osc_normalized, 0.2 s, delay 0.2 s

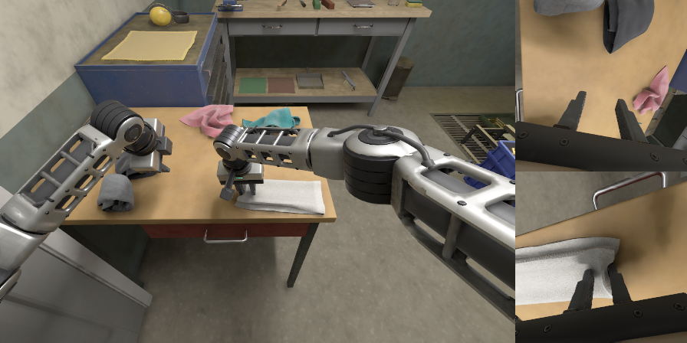R 510 29 817, 12 -12 -98, 5 99 -12, 24. L 532 237 926, 47 1 -88, 88 1 47, 46. Base. Head 0 49. Camera 118 0 1348, 66 0 -75, 0 -100 0

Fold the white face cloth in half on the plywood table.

[-0.002, -0.017, 0.000, -0.025, 0.003, 0.000, 0.87, 0.000, 0.000, 0.000, 0.000, 0.000, 0.000, 0.16, 0.000, 0.000, 0.000, 0.000, 0.000]
